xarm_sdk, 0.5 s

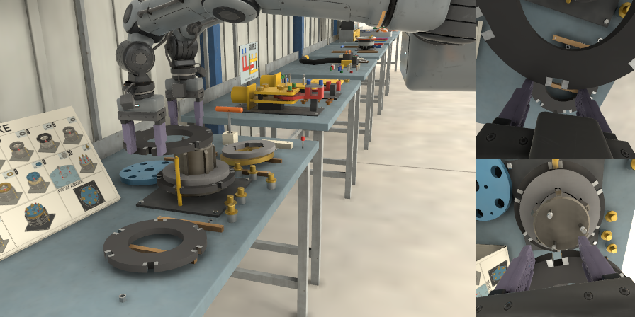R 639 -124 217, 0 4 -100, -100 1 0, 64. L 639 123 217, 0 -4 -100, -100 0 0, 64. Base. Camera 154 1032 523, 27 -91 -32, -96 -27 -3
right.set_servo_cartesian([639.2, -123.6, 216.5, 179.9, 2.1, -90.5])
right.set_gripper_position(583)
left.set_servo_cartesian([639.3, 123.0, 217.2, -180.0, -2.1, -89.9])
left.set_gripper_position(581)
base.move(0.0, 0.0, 0.0)

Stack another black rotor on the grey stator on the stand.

right.set_servo_cartesian([639.0, -112.4, 219.3, 180.0, 4.0, -90.3])
right.set_gripper_position(579)
left.set_servo_cartesian([638.8, 112.7, 219.8, -180.0, -4.0, -90.2])
left.set_gripper_position(579)
base.move(-12.1, -77.5, -5.3)
